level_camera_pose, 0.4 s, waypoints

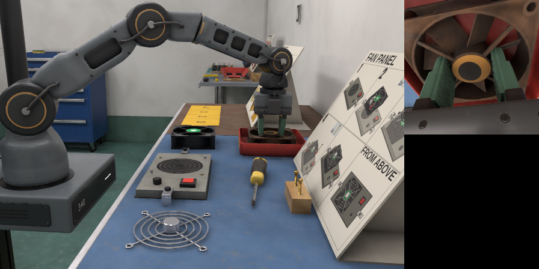R 188 241 981, 0 100 0, 100 0 -7, 43. Base. Camera 288, 0 25 97, 100 -1 0
R547560495500600500600500493043 B500500500

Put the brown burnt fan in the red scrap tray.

R547560495500600500600500493058
